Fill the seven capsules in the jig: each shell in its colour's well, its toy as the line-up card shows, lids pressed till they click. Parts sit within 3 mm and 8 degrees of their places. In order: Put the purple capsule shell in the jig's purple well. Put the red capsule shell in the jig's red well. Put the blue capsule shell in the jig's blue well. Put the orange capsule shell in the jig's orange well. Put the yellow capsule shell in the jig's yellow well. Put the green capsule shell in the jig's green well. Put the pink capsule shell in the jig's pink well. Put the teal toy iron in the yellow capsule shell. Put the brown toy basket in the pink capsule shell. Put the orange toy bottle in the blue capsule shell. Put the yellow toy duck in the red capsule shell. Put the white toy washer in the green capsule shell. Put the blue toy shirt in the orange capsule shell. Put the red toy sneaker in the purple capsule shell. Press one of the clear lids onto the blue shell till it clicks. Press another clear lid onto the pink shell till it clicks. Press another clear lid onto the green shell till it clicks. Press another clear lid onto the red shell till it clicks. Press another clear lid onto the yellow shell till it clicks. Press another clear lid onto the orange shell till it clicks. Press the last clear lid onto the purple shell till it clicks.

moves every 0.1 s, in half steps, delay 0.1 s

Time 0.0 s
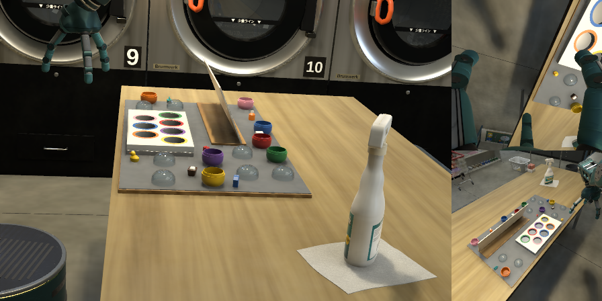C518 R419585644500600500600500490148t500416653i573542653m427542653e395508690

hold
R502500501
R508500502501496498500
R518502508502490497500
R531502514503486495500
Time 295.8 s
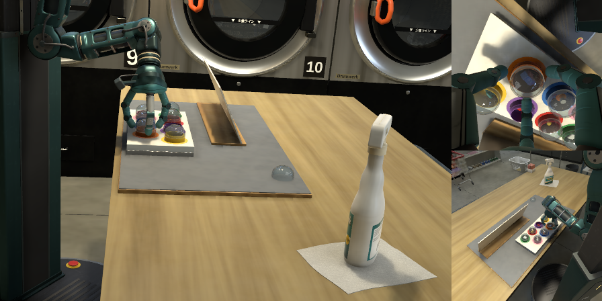C518 R458624671500600500478500597065t500459652i535520652m465520652e389577688

R503460499
R523444488500496500500
R556444473500488500500
R582454460500484500500
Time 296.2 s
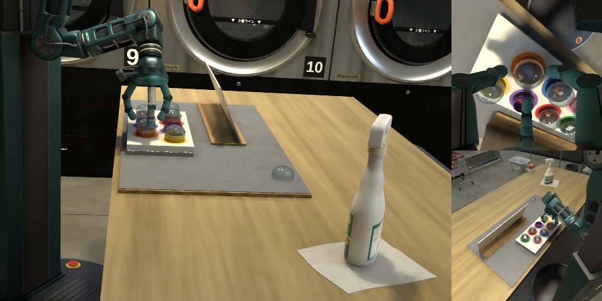C518 R460617670500600500477500597066t500459652i536521652m465520652e392577688

R592462455499482502500
R596468452499482502500
R597470453500482500500
R595474454499482497500
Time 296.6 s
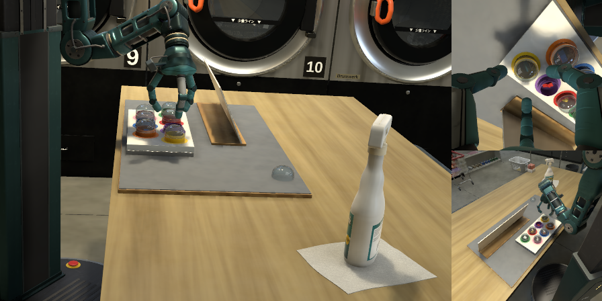C518 R479608661499600500464499593066t500459652i536521652m465520652e414579687

R595478454499482497500
R596480452498484499500
R599482451498484499500
R597486453501482498500
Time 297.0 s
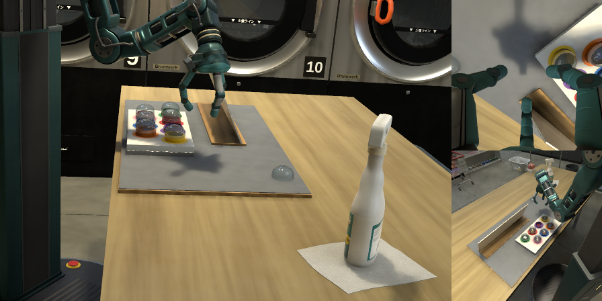C518 R499603650499600500453500588066t500459652i536521652m465520652e434574681

R596488452501482498500
R596488452499484497500
R597490453499484497500
R597492453498482499500
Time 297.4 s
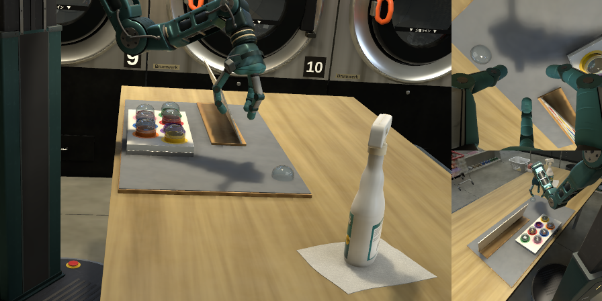C518 R520600640499600501442499581066t500459652i536521652m465520652e451565673

R599494451498482499500
R588494457499486497500
R568494468499488497500
R542496481499492497500
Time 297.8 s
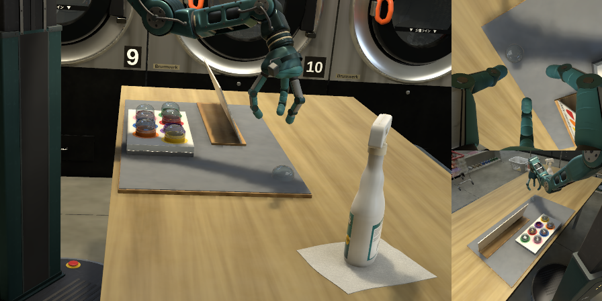C518 R540599630499600500432499573066t500459652i536521652m465520652e468550665

R518498492
hold
hold
R499502502
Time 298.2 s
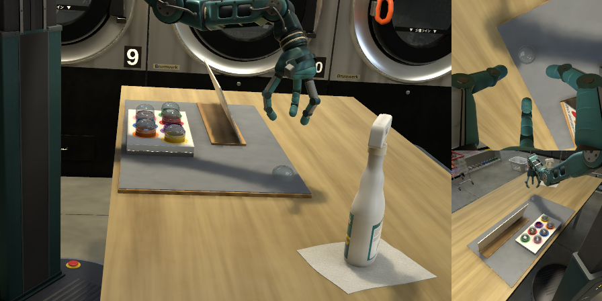C518 R546598627500600500429500571066t500459652i536521652m465520652e472544663

hold
hold
hold
hold
R500506500
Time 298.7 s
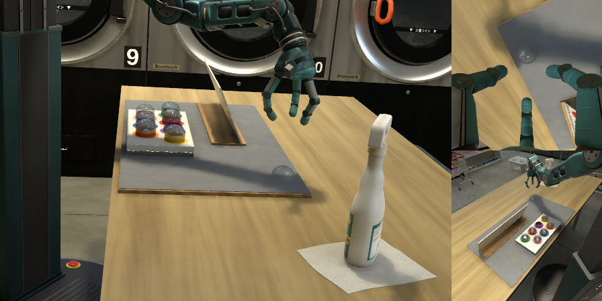C518 R546598627500600500429500571066t500459652i536521652m465520652e472544663

R500516500e500516500
R500530500e500534500
R500544500e500544500
R500554500e500544500
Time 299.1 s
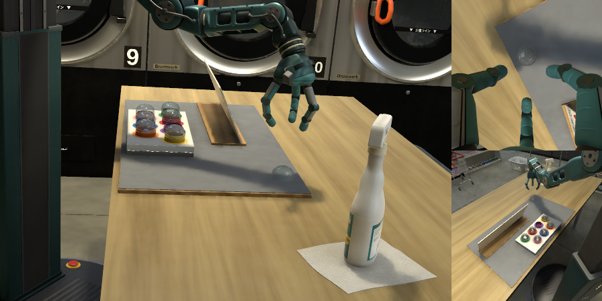C518 R546603627500600500430500571066t500459652i536521652m465520652e472548663

R500552500e500542500
R500542500e500542500
R500540500e500542500
R500542500e500542500
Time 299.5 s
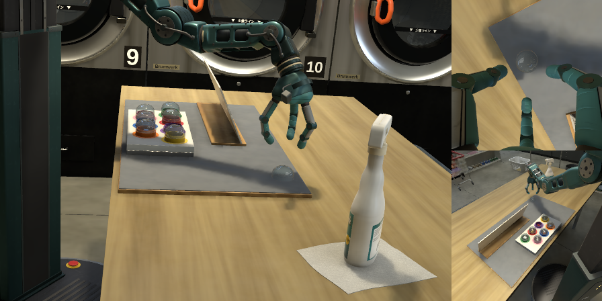C518 R546613627500600500430500571066t500459652i536521652m465520652e472557663

R500542500e500542500
R500538500e500542500
R498530499e500542500
Re500526500
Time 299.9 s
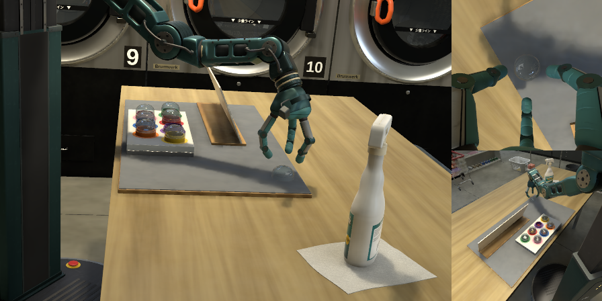C518 R546623627500600500430500571066t500459652i536521652m465520652e472566663

R500502500
hold
hold
hold
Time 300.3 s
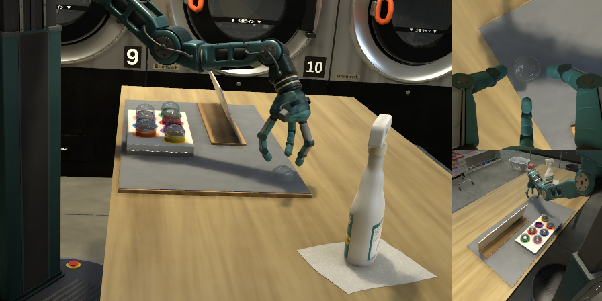C518 R546623627500600500429500571066t500459652i536521652m465520652e472569663

R498522499
R497542498
R497550498
R500542500
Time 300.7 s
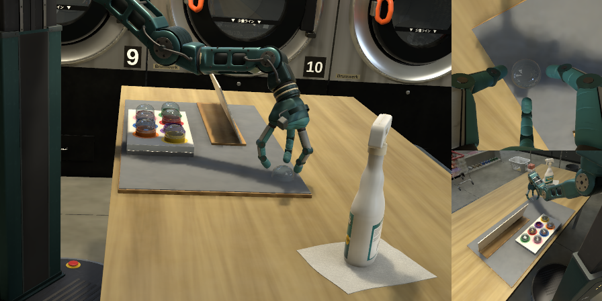C518 R545629627500600500430500571066t500459652i536521652m465520652e471570663

R500526500
hold
R500500500
hold
hold
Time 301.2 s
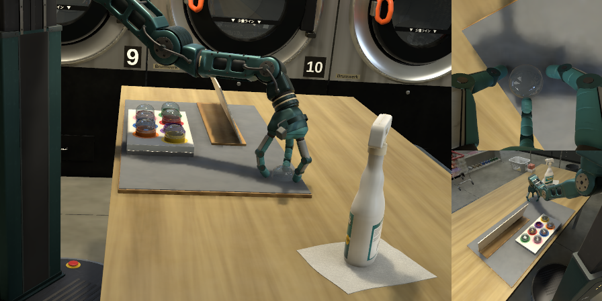C518 R545634627500600500430500571066t500459652i536521652m465520652e472569663

hold
hold
R501498498
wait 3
Rt500504500i496498500m504498500
hold
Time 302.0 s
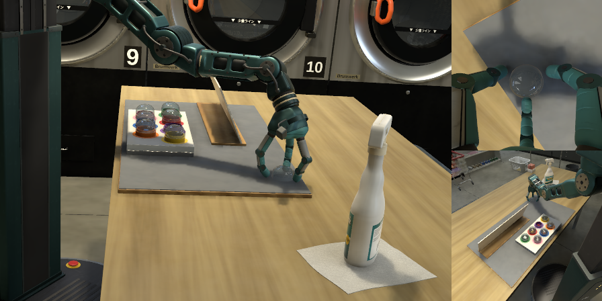C518 R546633627500600500430500571065t500459652i536521652m465520652e472569663

Rt500504500m504498500
Rt500504500i496498500m504498500
Rt500504500m504498500
Rt500504500i497498500m504498500
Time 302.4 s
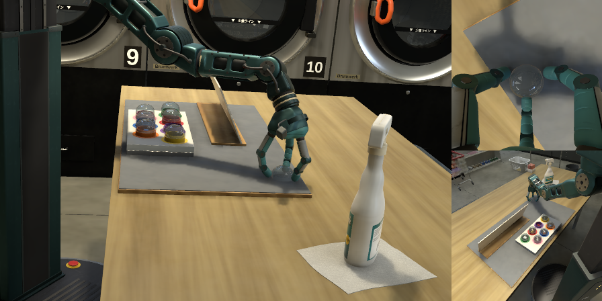C518 R546633627500600500430500571055t500464652i531518652m470517652e472569663

Rt500504500i497498500m504498500
Rt500499500i500500501m499500500
Rt500503499i497498499m504497498
Rt500506498i492495497m509495497
Rt500509497i489494496m512493496
hold
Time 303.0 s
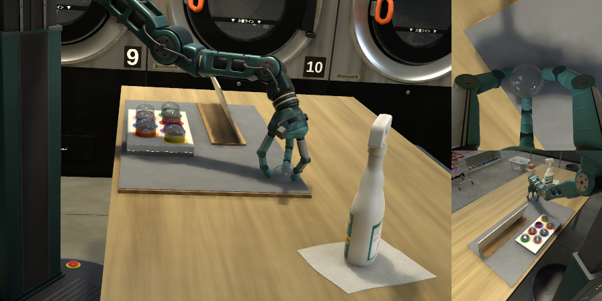C518 R546633627500600500430500571050t500466652i529517652m472516652e472569663

hold
Rt500508498
R500492500m510494497
R500478500
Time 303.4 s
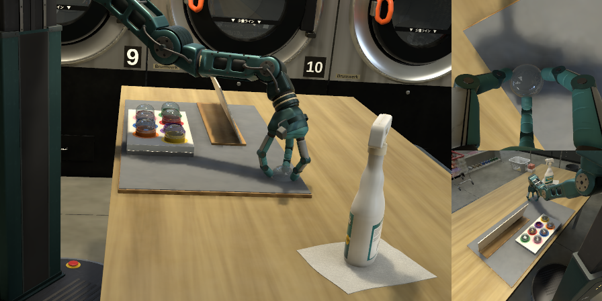C518 R546633627500600500430500571048t500467652i528516652m473516652e472569663

R500476500
R499488502
hold
hold
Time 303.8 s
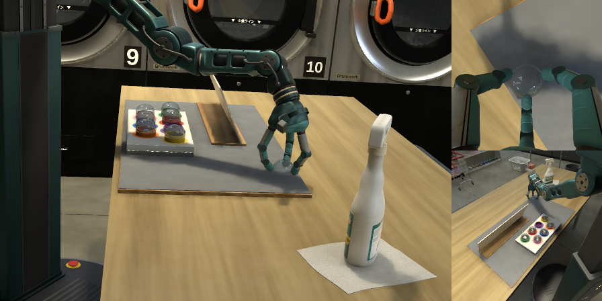C518 R546630627500600500430500571048t500467652i528516652m473516652e471570663

hold
R500494500
R500480500e501482498
R500466500e501464498
R500458500e501454498
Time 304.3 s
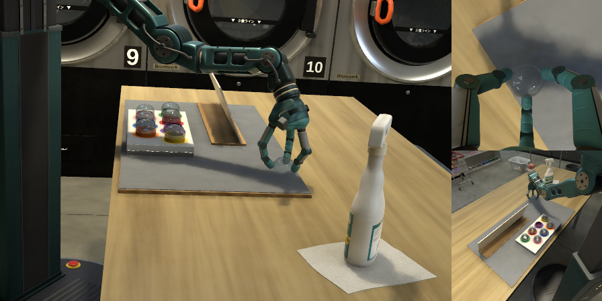C518 R546627627500600500429500571048t500467652i528516652m473516652e471569663

R500462500e501458498
R500474500e501470498
hold
hold
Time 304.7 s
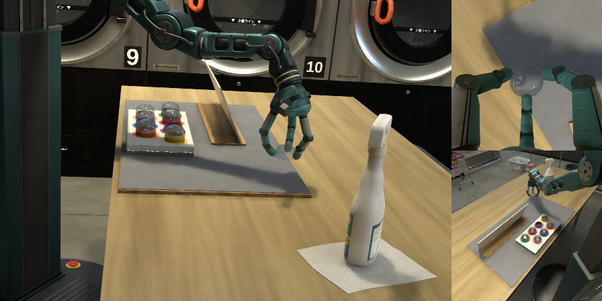C518 R546620627500600500429500571048t500467652i528516652m473516652e472560663

R500500500
hold
hold
R477498512500490500500
R452496525500480500500
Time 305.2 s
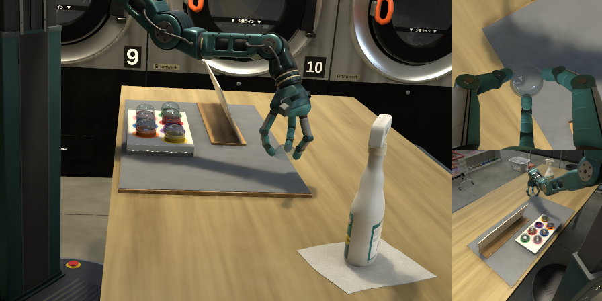C518 R546620627500600500430500571048t500467652i528516652m473516652e472560663

R427496541500480500500
R414494551500484500500
R407494559502490501500
R409494560502492501500
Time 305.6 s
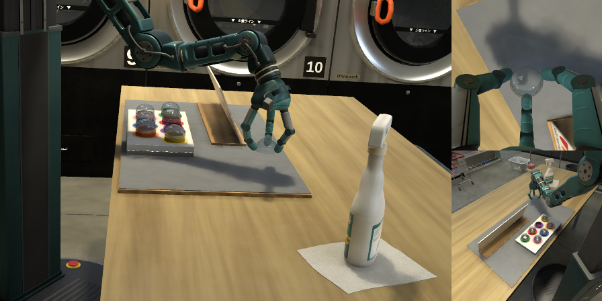C518 R532619635501600499421501561048t500467652i528516652m473516652e457576669

R411494564501494503500
R414492567501492503500
R415490568501490503500
R418492572502490501500
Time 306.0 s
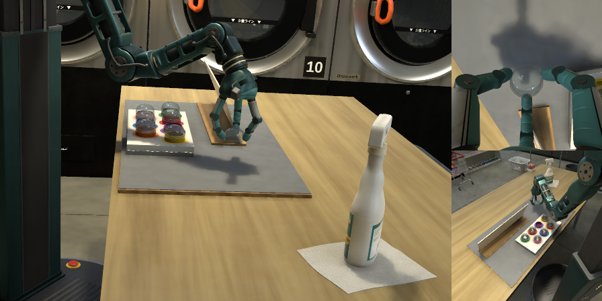C518 R513617648501600499418501557048t500467652i528516652m473516652e441587677

R421492574502496501500
R424492578501504503500
R427494580501516503500
R430498579502526501500
